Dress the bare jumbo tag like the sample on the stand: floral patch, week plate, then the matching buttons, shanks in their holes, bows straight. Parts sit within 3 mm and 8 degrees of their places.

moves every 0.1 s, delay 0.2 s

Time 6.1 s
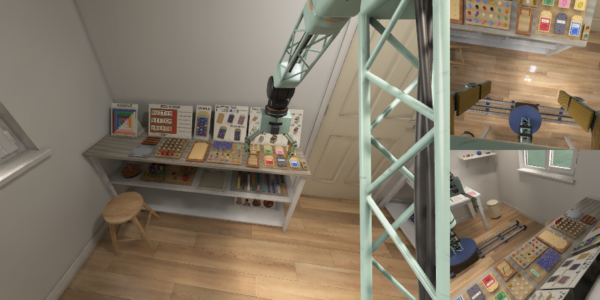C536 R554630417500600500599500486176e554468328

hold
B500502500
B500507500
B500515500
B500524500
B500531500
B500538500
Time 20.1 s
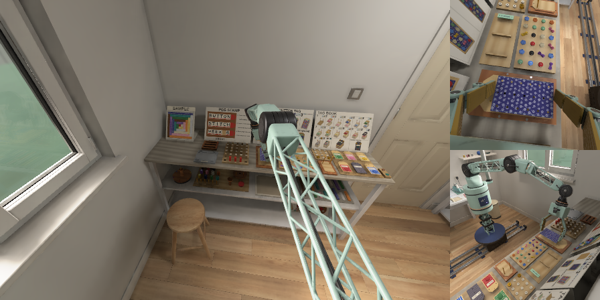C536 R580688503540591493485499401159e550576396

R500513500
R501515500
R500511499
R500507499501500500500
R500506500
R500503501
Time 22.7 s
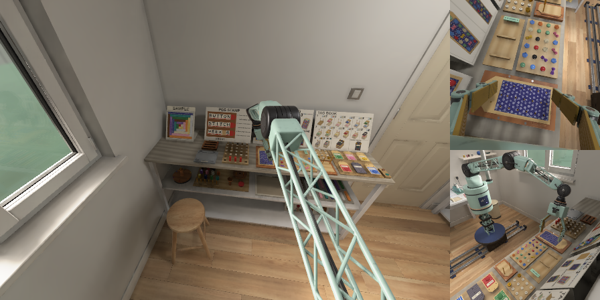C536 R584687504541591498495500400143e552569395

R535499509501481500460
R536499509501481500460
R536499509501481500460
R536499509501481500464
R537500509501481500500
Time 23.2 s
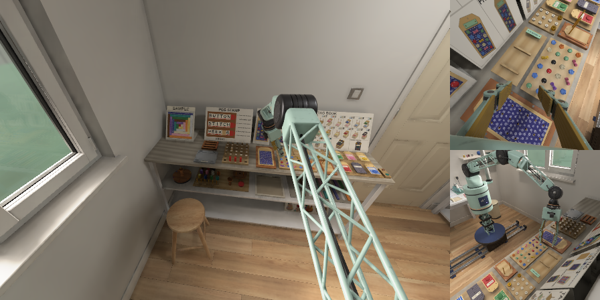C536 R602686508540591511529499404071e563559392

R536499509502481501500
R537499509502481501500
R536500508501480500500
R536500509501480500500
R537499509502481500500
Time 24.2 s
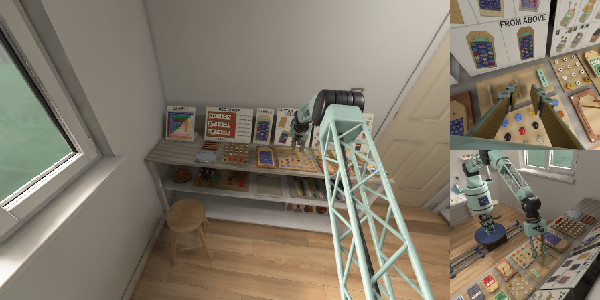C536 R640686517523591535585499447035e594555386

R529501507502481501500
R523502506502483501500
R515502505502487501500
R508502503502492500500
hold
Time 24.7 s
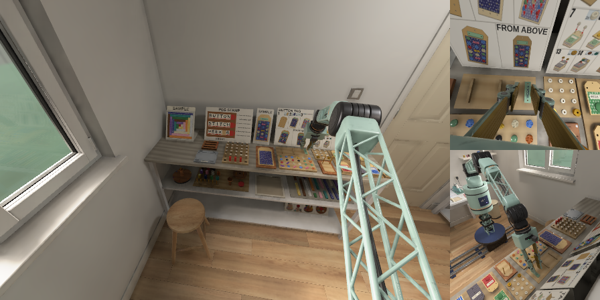C536 R657686521510591541598499479035e610565384

hold
hold
hold
hold
R500505499
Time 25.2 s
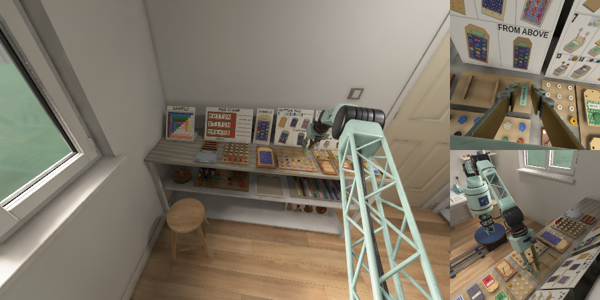C536 R659687522507590543599500486035e613567383

R500511499
R500512499
R500507500
R501503500500500500500
R501503500
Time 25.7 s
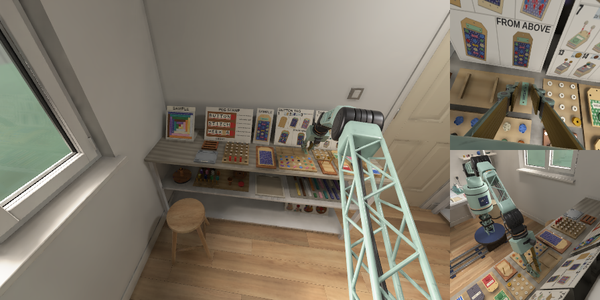C536 R659691521506590543599500486035e613569383

hold
hold
R500500500500500500482
hold
hold
hold
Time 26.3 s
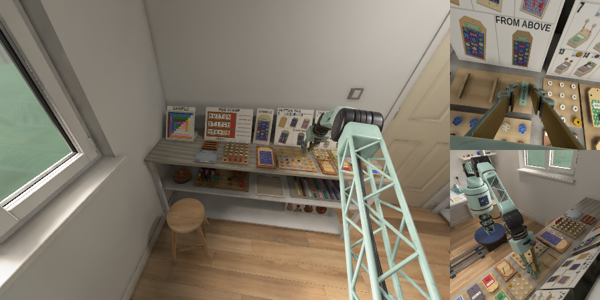C536 R659691522506590543599500486035e613570384

hold
hold
R500500500500500500495
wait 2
R500497500
R499493500
R499490500
R497490499
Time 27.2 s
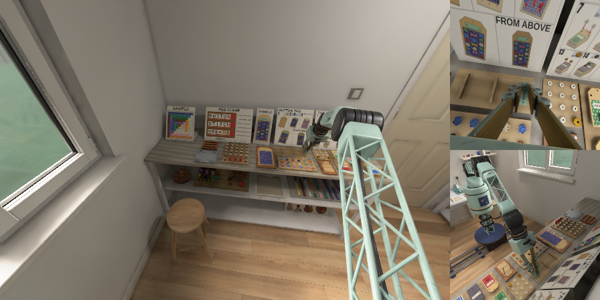C536 R659691522506590544599500486019e613569383

R492492499499504500500
R485493498500508500500
R473496496499513500500
R462498493499516499500
R455498492499518499500
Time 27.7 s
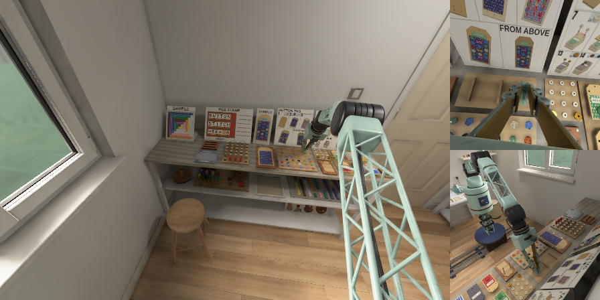C536 R656687521508590543598501480019e611563383

R451499492498518499500
R449500492498517499500
R448500492498517499500
R448500491498517500500
R448501491498518500500
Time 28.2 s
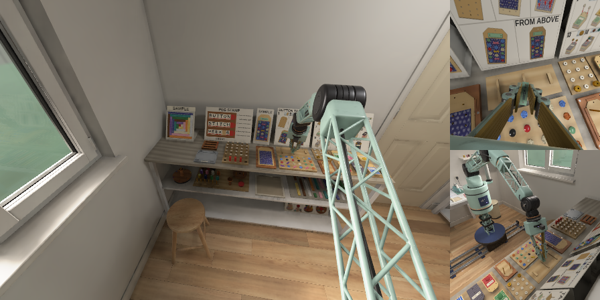C536 R632686517521589540587501452019e591550385

R448500491498518500500
R447499491499518499500
R447500492499518499500
R447500492499518499500
R452501492498518500500
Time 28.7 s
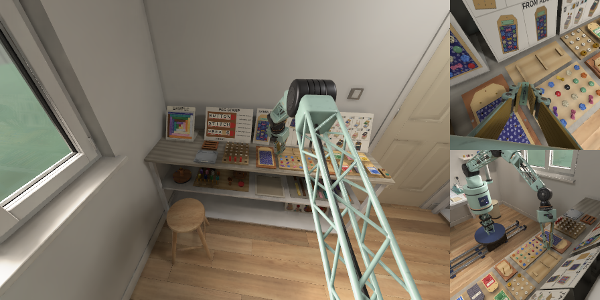C536 R605686512532590531568501426019e569546388

R459503493499518500500
R470504495499515500500
R480505497499511500500
R491507498
R497509499500502500500
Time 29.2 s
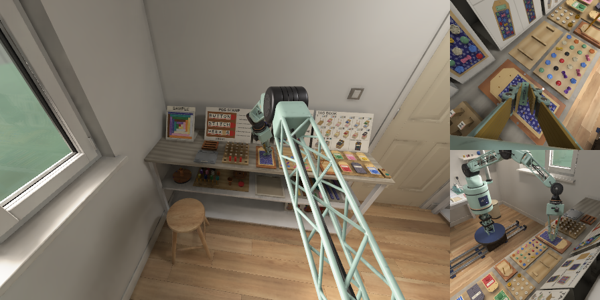C536 R581687508540590518540500408019e551552390

R500509500
R500505500
R500502500
hold
hold
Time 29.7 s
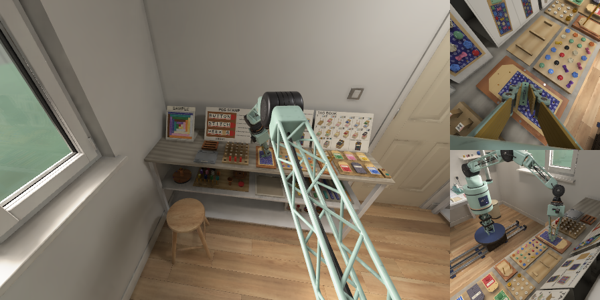C536 R579691508541590516537500407019e549557392

R500500500500500500510
R500500500500500500507
hold
hold
hold
R500497500
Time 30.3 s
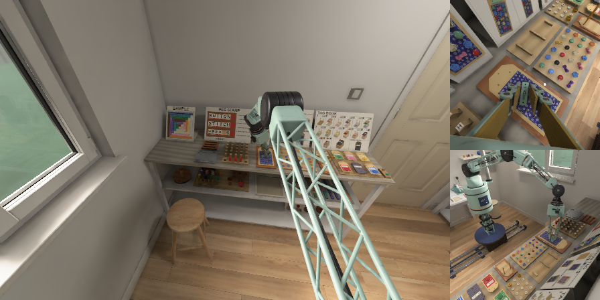C536 R579691508541590516537500407027e549557392

R500494500
R500492500
R500492500500500500540
R500494500500496500540
R500495500500492500540
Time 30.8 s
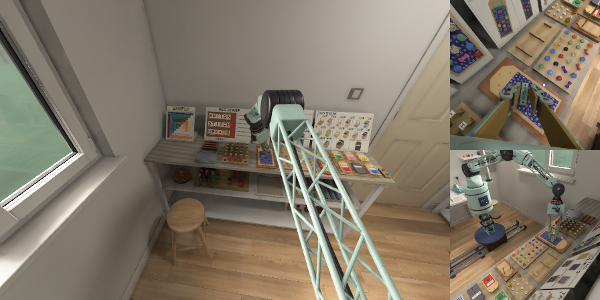C536 R579688508541590516537500407027e549555391

R500497500500487500540
R500498501500483500537
R500499500500481501500
R500500500500481501500
R500499499500481501500
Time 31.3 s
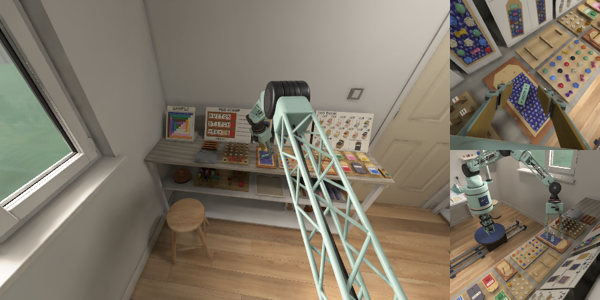C536 R579686508538589524553500415073e550548389

R500499500499481501500
R500499500499481501500
R500500500500481501500
R500501500500481501500
R500499500500481501500
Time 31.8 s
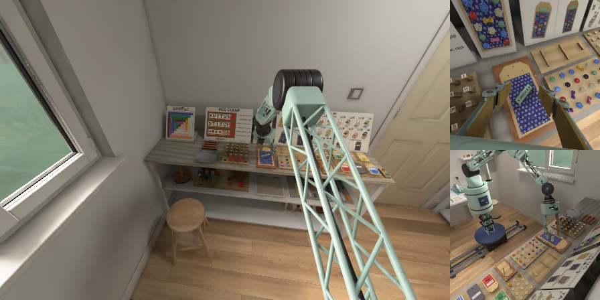C536 R579686508526590535582499442081e555539385

R499499500500482502500
R500500499500482502500
R501501500500482501500
R500501500500483501500
R499499500499484501500
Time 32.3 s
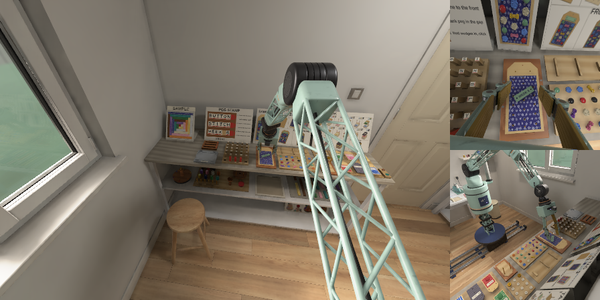C536 R579686509513590542596499473081e562534383

R500499500499484501500
R500500500500484502500
R499500500500483502500
R500500500500482501500
R500500501500482501500
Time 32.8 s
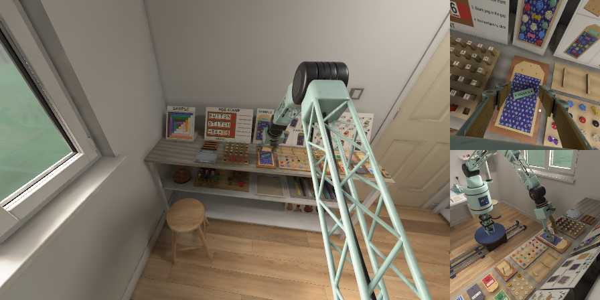C536 R579686508500590544600499502081e569533382

R499501500500481502500
R499501500500484502500
R500500500500488502500
R499500500500493501500
hold
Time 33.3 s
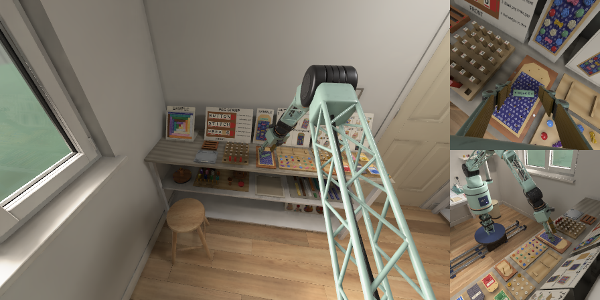C536 R579686509486590542594499533081e576536382

hold
hold
R500506500
R500510500
R500511501
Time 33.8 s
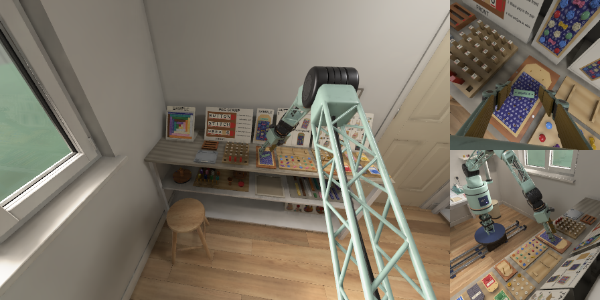C536 R578686509484590541593500537081e578537383

R500506501
R500504500
R500504500
hold
hold
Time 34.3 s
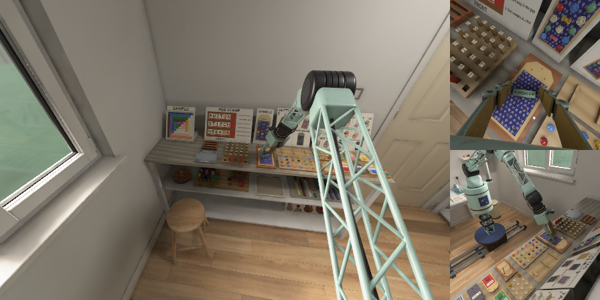C536 R578690509484590541593500537081e578540384

R500500499499500500482
hold
R500500500500500500500
hold
hold
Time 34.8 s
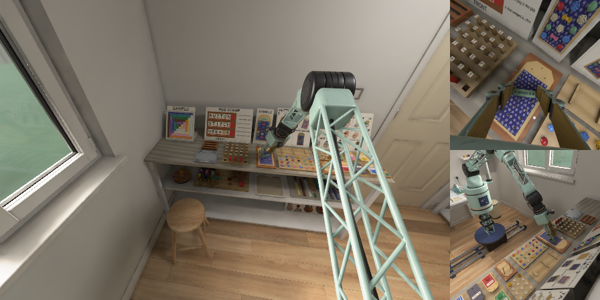C536 R578691509484590540593500537065e578540384

hold
R500497500500500500496
R500493500
R500490501
R500490503500501500500
R501493505500504500500
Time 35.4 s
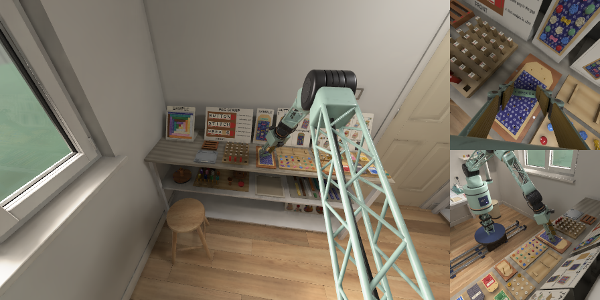C536 R578689508484590541593500537065e578539384

R501496508500508500500
R502499514500512500500
R503500520500516499500
R503499525501518499500
R503500527501518499500
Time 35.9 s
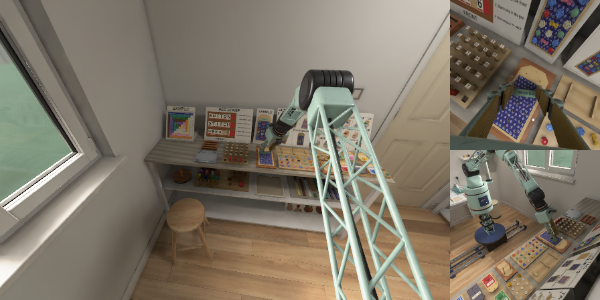C536 R579686512488590542596501526065e576539384

R504500525501517498500
R503500521501517498500
R502500514502514498500
R502500509502510498500
R501502504502505499500
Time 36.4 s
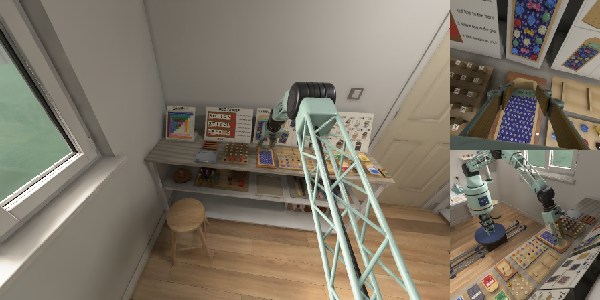C536 R581686526502591542600501492065e570549388

R500503501
hold
hold
hold
hold
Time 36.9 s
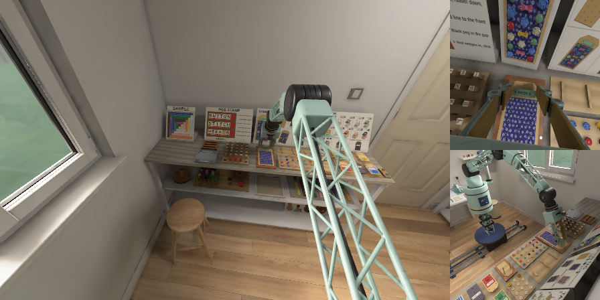C536 R582687527506590544599500486065e568551389

R499504501
R499508501
R499510501
R500507501
R500504500
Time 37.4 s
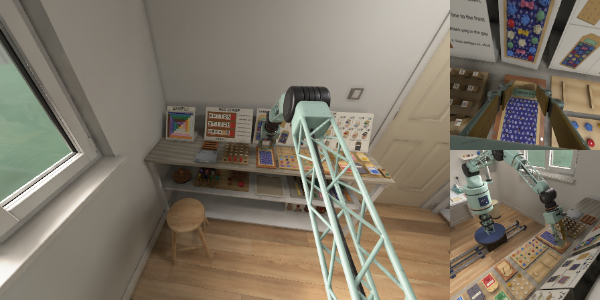C536 R581689527506590543599500486065e568552390

R500503500
R500502500
R500502500
hold
hold
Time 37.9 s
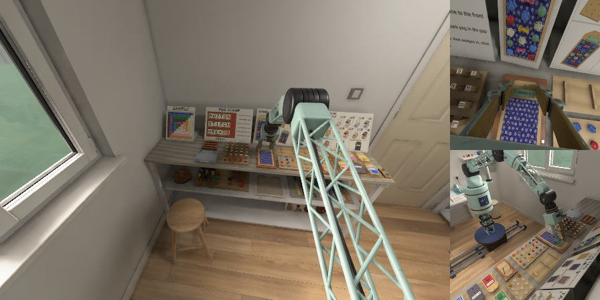C536 R581691528506590543599500486065e568554390

hold
R500500500500500500510
R500500500500500500509
hold
hold
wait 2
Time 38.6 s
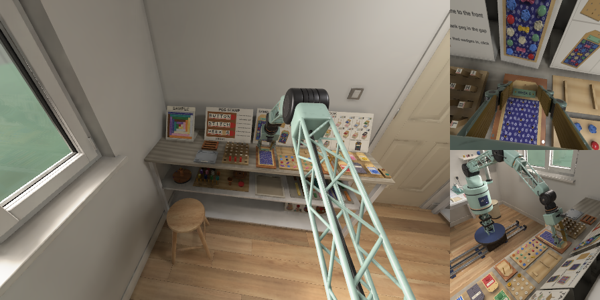C536 R581691528506590544599500486073e568554390

R500499500
R500496500
R500493499
R501491499
R504491498500500500460
R509492495499500500460
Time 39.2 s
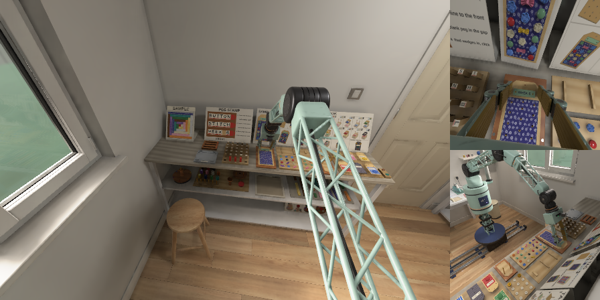C536 R581689527506590544599500486075e568553390

R516494490499500500460
R525497485499500501465
R533499480498500501500
R539499477
R540499476498500500500
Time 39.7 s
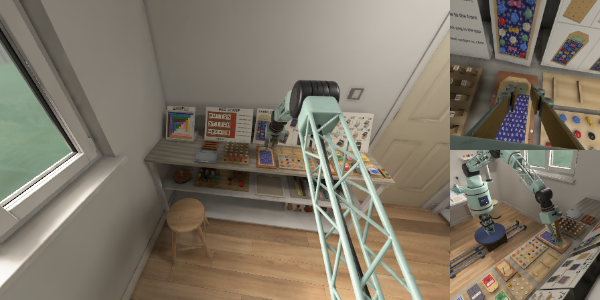C536 R590686522506590543599500486027e572547388

R541500475497500500500
R538501477
R533502480497500501500
R525504484
R516504490
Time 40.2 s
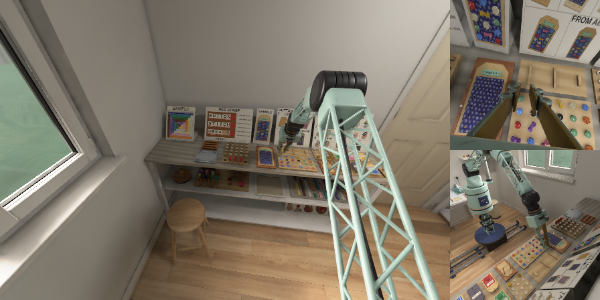C536 R609686511506591541599500486027e585539383

R509503494
R504502498
hold
hold
R500503500
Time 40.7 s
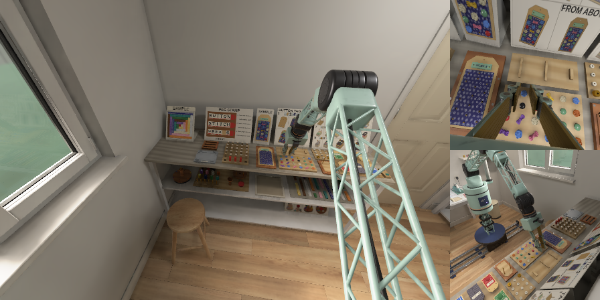C536 R617688506505592539599501486027e591539381

R500507500
R499509500499500500500
R499507500
R500504500
R500503499
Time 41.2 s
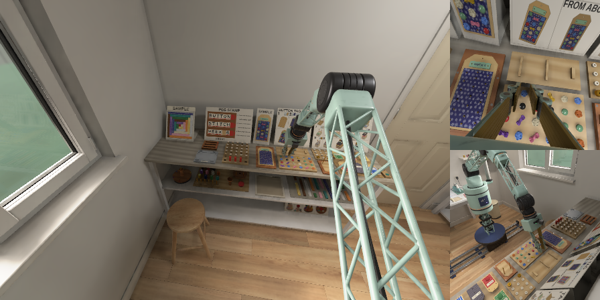C536 R617690506505592538599500486027e590540382

hold
R500501500500500500491
hold
R500500500
hold
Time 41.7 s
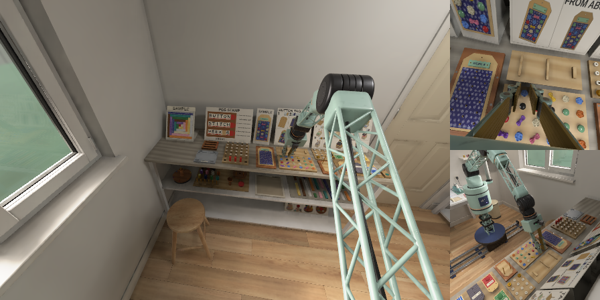C536 R617691506505592538599500486024e590541382

hold
R500500500500500500496
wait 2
R500497500
R500493500
R499490500
R497490499
R493492497
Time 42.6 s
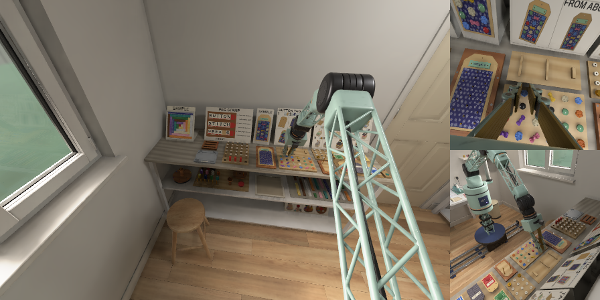C536 R617690506505592539599500486020e590540382

R487493496
R477495493
R468497489
R461498486
R457499486
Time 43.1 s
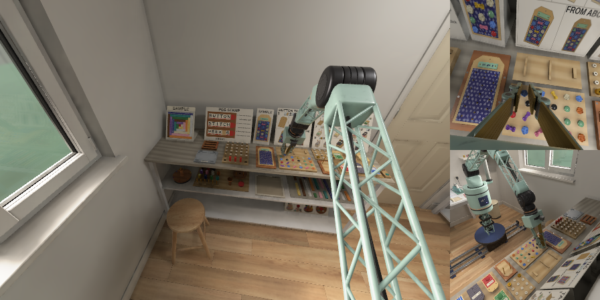C536 R611686504505592539599501486020e587535380

R455500485
R455501485498500500500
R455499485
R456500485
R460501487
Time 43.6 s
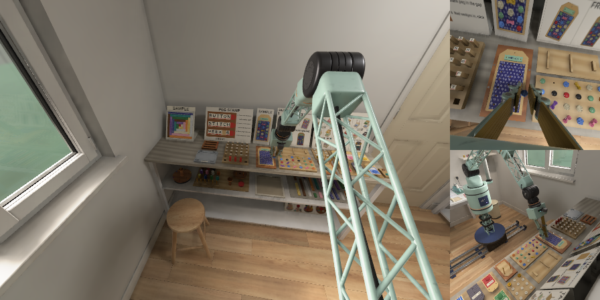C536 R588686496506592539599500486020e573526378

R467501489
R477501492
R486502495
R493503498
R498503500
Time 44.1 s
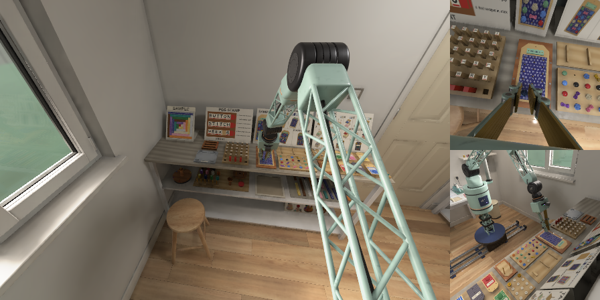C536 R569686490506592539599499486020e561521377

hold
R501501500
hold
R500500500501500500500
hold
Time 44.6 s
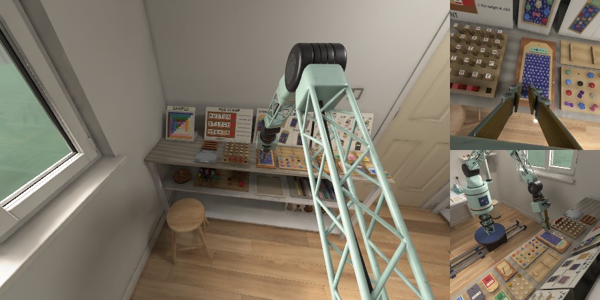C536 R567687489505592538599500486020e560522377

hold
R500504500
R500507500
R500508500
R500506500
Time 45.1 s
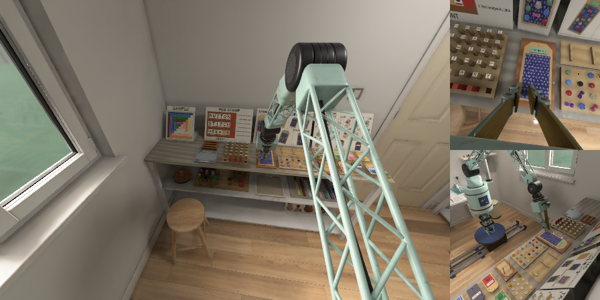C536 R567687489505592539599500486020e560522377

R500504500
R500503500
R500502500
hold
hold
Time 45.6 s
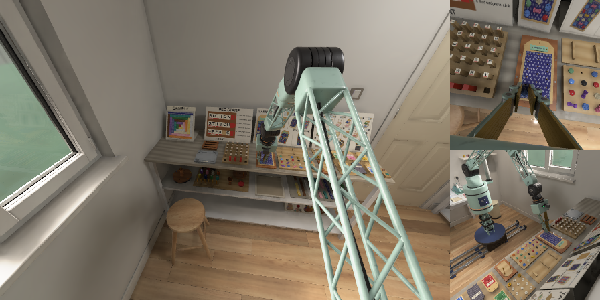C536 R567690489505592539599500486020e560524378

R500500500
hold
hold
R500500500500500500510
R500500500500500500505
hold
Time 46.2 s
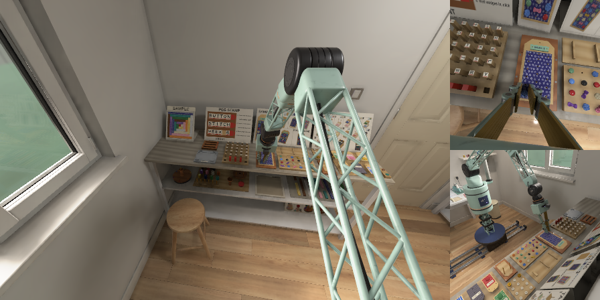C536 R567691489505592539599500486020e560524378

hold
hold
hold
R500498500
R500495500
R501493500
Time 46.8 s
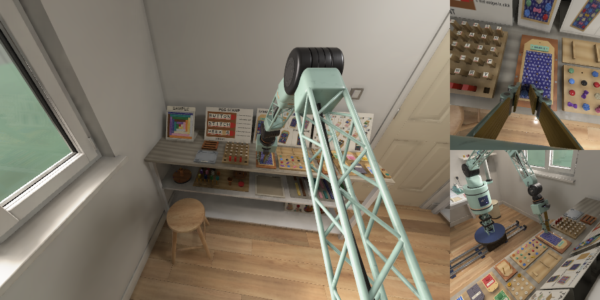C536 R567691489505592539599500486025e560524378

R502492500
R505493500
R509494500
R516497500
R525498500
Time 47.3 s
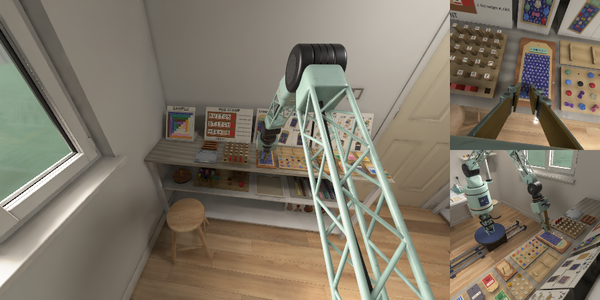C536 R568687489506592539599500486025e561522377

R533499500
R539500500
R541500500
R542500500
R539500500
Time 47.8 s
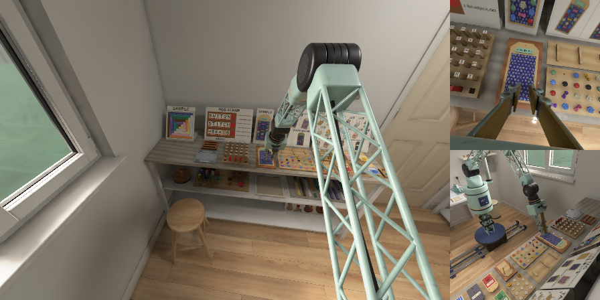C536 R583686489505592538599500486025e570522376

R534502500
R526503500
R517504500
R509504500
R504502500
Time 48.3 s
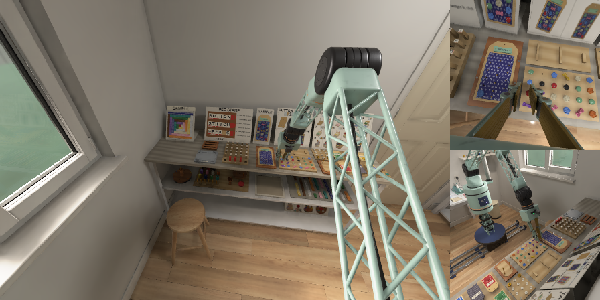C536 R601687489505592538599501486025e582524376

hold
hold
hold
R500504500
R500508500
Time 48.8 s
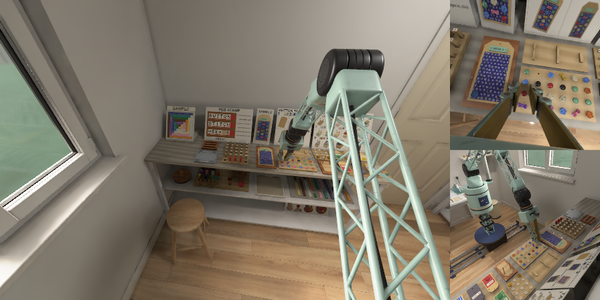C536 R604688489505592539599500486025e583525376

R500509500
R500506500
R500504500
R500503500
hold
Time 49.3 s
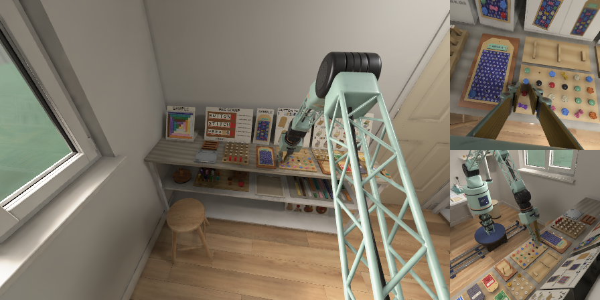C536 R604691489505592539599500486025e583527377

hold
R500500500500500500489
hold
hold
hold
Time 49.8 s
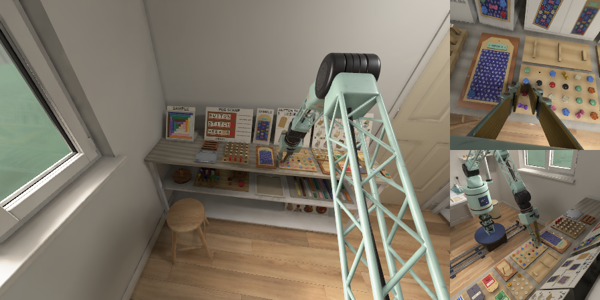C536 R604692489505592539599500486025e583528377

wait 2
R500496500500500500496
R500493500
R499490499
R495491499
R478492498
